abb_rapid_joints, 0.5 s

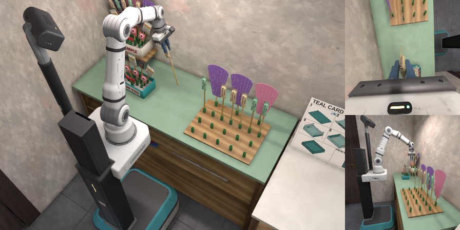R joints -9 17 102 -14 63 108, 553 28 369, 1 -22 -98, -100 4 -2, 17. Torso joints 594. Base. Camera -595 -819 1566, 50 37 -78, 54 -84 -5
MoveAbsJ [-8.9,17.4,101.9,-14.2,62.9,108.0], vmax, fine, tool0;
g_MoveTo 16.5;
Set_torso [594.4];
Set_base [0.0,0.0,0.0];

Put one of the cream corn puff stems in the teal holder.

MoveAbsJ [-24.0,23.6,93.2,-16.1,71.1,123.2], vmax, fine, tool0;
g_MoveTo 10.7;
